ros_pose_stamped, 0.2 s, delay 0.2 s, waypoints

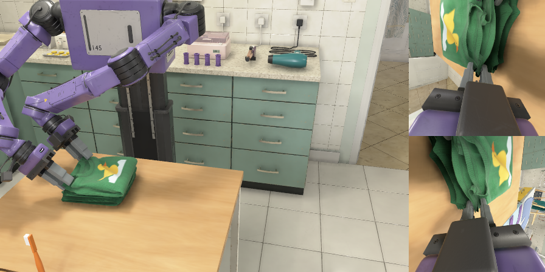R 495 -49 861, -7 70 -71, 3 71 70, 19. L 362 -49 862, 15 69 -71, -3 -71 -70, 19. Base. Camera 1303 490 1504, -86 -14 -49, -15 99 -2
right_pose: {position: {x: 0.4954, y: -0.0492, z: 0.8615}, orientation: {x: -0.001, y: -0.924, z: -0.381, w: 0.038}}
right_gripper: {position: 0.0188}
left_pose: {position: {x: 0.3617, y: -0.0494, z: 0.8618}, orientation: {x: -0.923, y: 0.045, z: -0.063, w: 0.378}}
left_gripper: {position: 0.0191}
base: {forward: 0.0000, left: 0.0000, turn_left: 0.000}

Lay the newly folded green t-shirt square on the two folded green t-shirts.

right_pose: {position: {x: 0.4964, y: -0.0330, z: 0.8597}, orientation: {x: -0.001, y: -0.923, z: -0.383, w: 0.038}}
left_pose: {position: {x: 0.3633, y: -0.0333, z: 0.8601}, orientation: {x: -0.922, y: 0.043, z: -0.067, w: 0.380}}
left_gripper: {position: 0.0193}
